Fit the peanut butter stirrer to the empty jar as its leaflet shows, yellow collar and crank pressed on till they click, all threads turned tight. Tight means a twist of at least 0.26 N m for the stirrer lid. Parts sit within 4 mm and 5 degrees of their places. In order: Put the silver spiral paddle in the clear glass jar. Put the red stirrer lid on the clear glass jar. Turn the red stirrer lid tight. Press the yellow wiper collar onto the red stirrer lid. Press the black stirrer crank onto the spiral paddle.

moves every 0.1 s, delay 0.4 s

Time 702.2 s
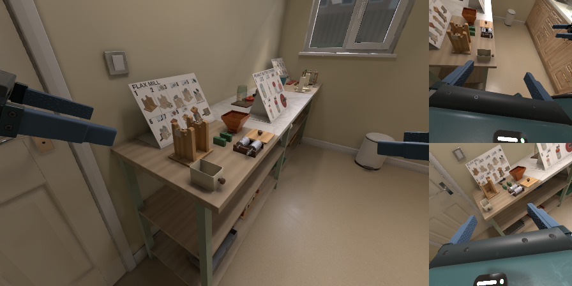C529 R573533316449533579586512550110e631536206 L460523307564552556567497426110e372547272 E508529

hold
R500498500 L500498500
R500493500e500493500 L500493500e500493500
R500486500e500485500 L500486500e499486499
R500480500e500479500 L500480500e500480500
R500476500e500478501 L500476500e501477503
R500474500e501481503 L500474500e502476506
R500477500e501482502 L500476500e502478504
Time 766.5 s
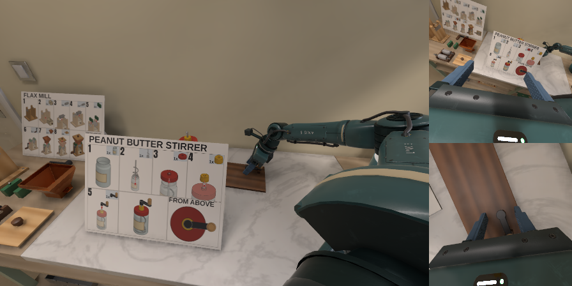C535 R532628391460590516537500593049e592547325 L416521257505552585600497496110e378544169 E463535

hold
hold
R500486499
R498470499500499500500
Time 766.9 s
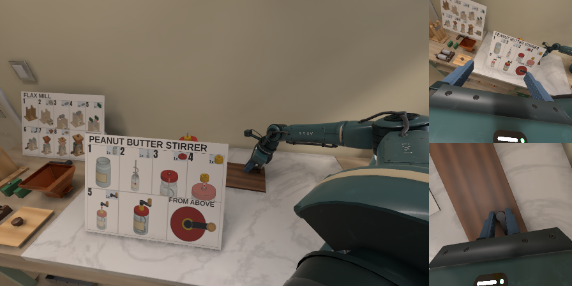C535 R532628391461590516537500593019e592547325 L416521257505552585600497496110e378544169 E463535

R490456500500498500500
R482449502500497500500
R477445504500496500500e495492506
R474446504500495500500e490492510
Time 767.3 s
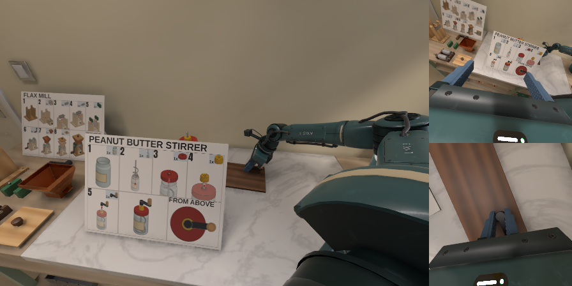C535 R532624391461591516537500593019e594546324 L416521257505552585600497496110e378544168 E463535

R469449504500494500500e483493515
R462455505499493500500e475492520 Le499500499
R454464506500492500500
R448473507500491500500
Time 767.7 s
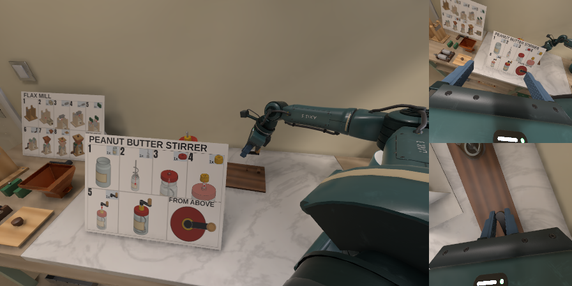C535 R524602392460590514532500595019e592543326 L416521257505552585600497496110e378544168 E463535

R445483507500491499500
R446491507500491500500
R455497506501492500500
R468500504501494500500
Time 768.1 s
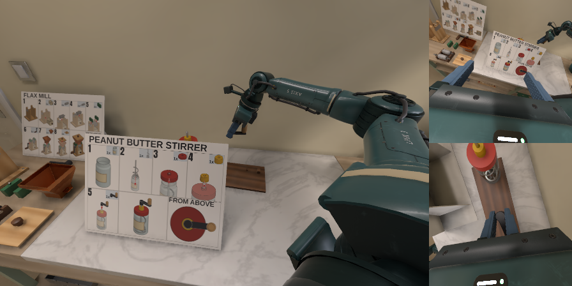C535 R506583394458591509521500598019e579539335 L416521257505552585600497496110e378544168 E463535

R484500502
hold
R500500500500500501500
hold
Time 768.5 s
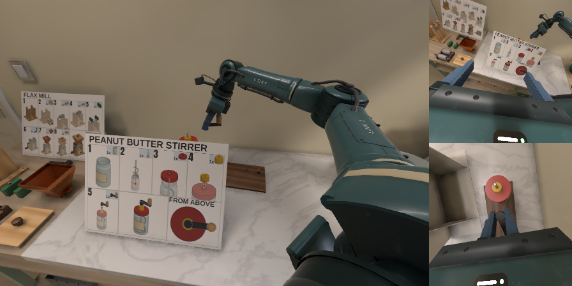C535 R484580396459591503508500600019e561538342 L416521257505552585600497496110e378544168 E463535

hold
hold
R486499502
R473499504
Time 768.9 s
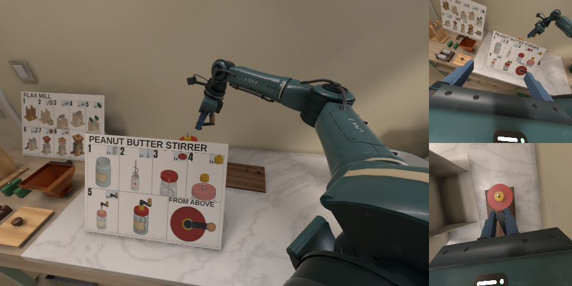C535 R483580396458591503507500600019e560538342 L416521257505552585600497496110e378544168 E463535

R470502503
R476506502
R487505501
hold
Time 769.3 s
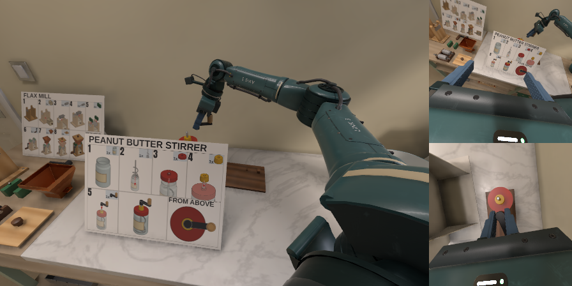C535 R477580397458591503507500600019e554538344 L416520257505552585600497496110e378544168 E463535

hold
hold
R500501500
R500503500
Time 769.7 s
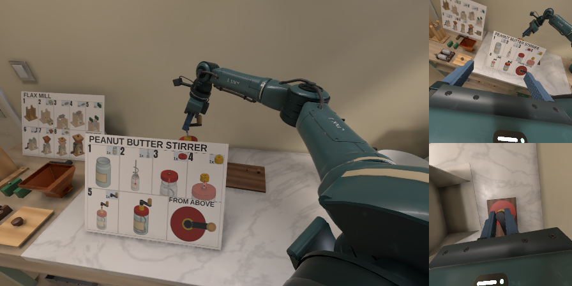C535 R471581398458591503507500600019e549538345 L416521257505552585600497496110e378544168 E463535

R500505500
R500506500
R500506500
R500506500
R500506500
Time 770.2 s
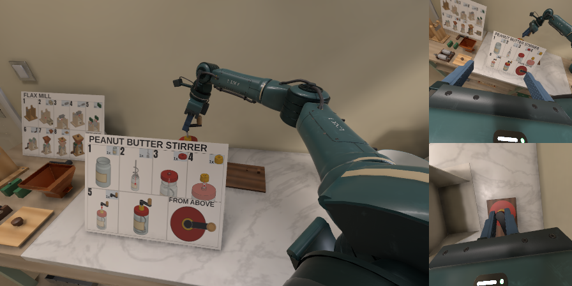C535 R471582398458591503507500600019e549539345 L416521257505552585600497496110e378544168 E463535

R500506501
R500505501
R500505500
R500506500
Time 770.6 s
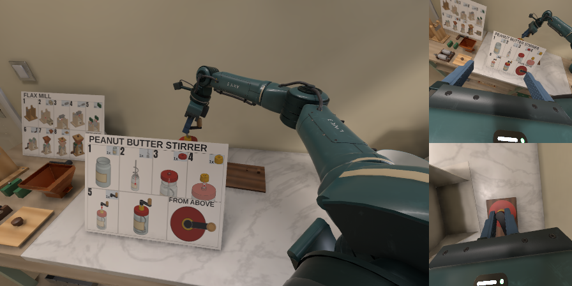C535 R470585398458591503507500600019e549540345 L416521257505552585600497496110e378544168 E463535

R500508500
R500510500500500499500
R500512500
R500515500
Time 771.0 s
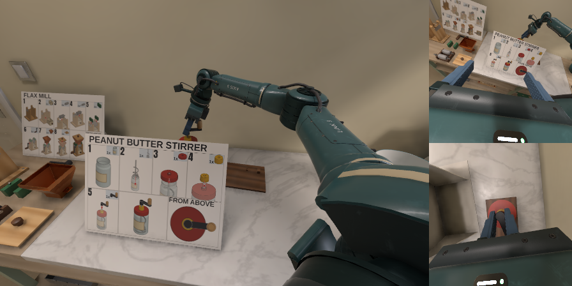C535 R470586398457590503507500600019e549541345 L416521257505552585600497496110e378544168 E463535

R500517500
R500519500
R500521501
R499502502500500500500
R500502501499500499500
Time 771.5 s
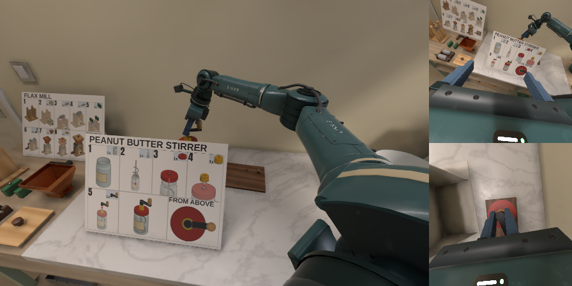C534 R470587398457590504507499600019e549541345 L416521257505552586600497496110e378544168 E463535

hold
hold
hold
R500502501500500499500
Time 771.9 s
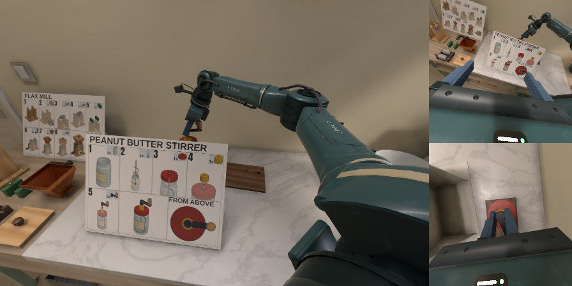C535 R470587398456590504507500600019e549541345 L416521257505552585600497496110e378544168 E463535

R500502500
R501501500500500498500
R501499500
hold
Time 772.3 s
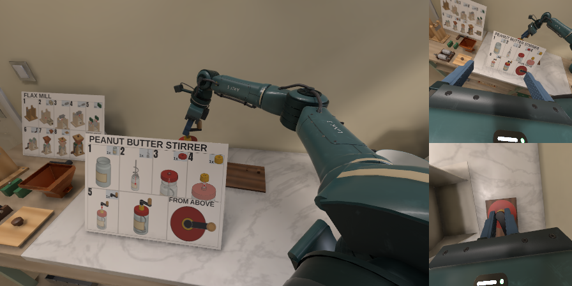C535 R470587398457590504507500600019e549541345 L416520257505552585600497496110e378544168 E463535

hold
R500499500
hold
hold
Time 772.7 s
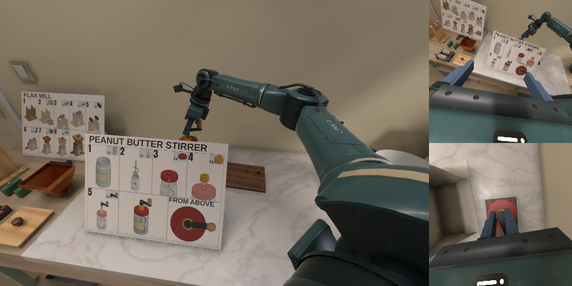C535 R471587398458591503507500600019e549541345 L416521257505552585600497496110e378544168 E463535

hold
R500499500500500500540
R500497500499500500540
R503487500499500500540
R507475500500500500540
R510463500500500500537
R512455499500500500500
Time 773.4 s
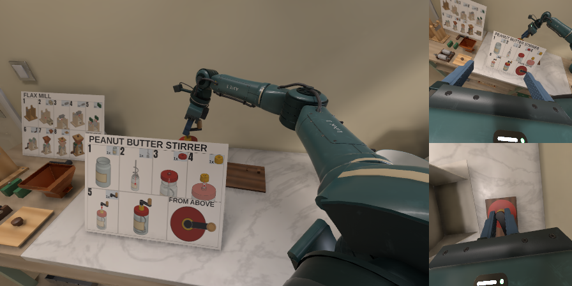C535 R471586398458591503507500600029e548540345 L416520257505552585600497496110e378544168 E463535

R512451499
R511450500
R509450500
R508452500
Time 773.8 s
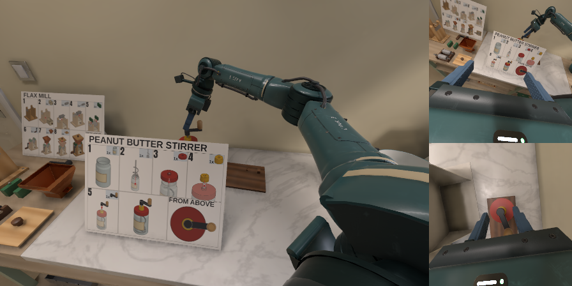C535 R474574398458591503507500600061e551535344 L416521257505552585600497496110e378544168 E463535

R506461500
R504473500
R502486500
hold
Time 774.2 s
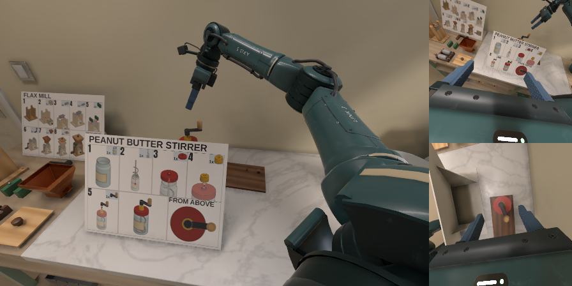C535 R479549397458591503507500600075e549526343 L416521257505552585600497496110e378544168 E463535

hold
hold
hold
hold
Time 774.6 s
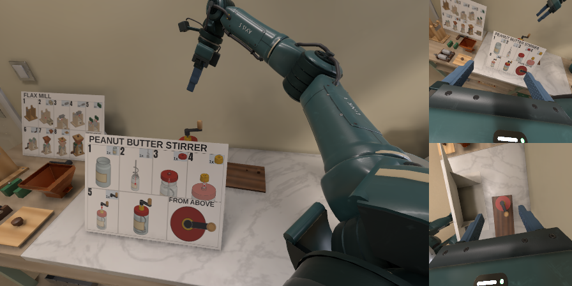C535 R480542397458591503507500600075e547522342 L416521257505552585600497496110e378544168 E463535

hold
hold
hold
hold
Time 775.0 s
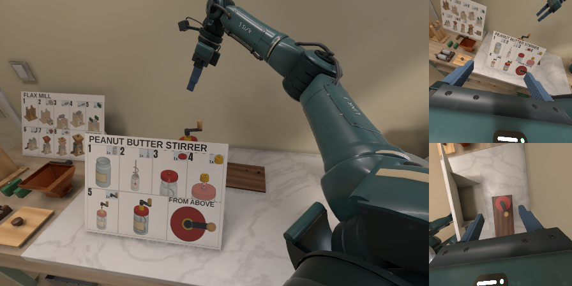C535 R480542397458591503507500600075e547522342 L416521257505552585600497496110e378544168 E463535

hold
hold
hold
hold
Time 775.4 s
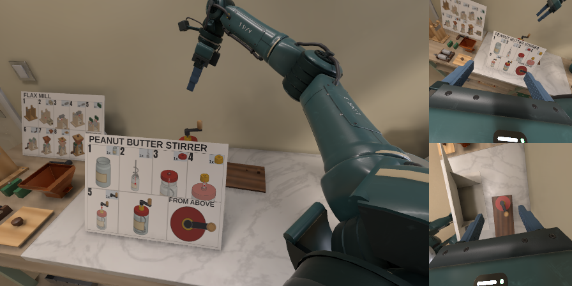C535 R480542397458591503507500600075e547522342 L416521257505552585600497496110e378544168 E463535

done
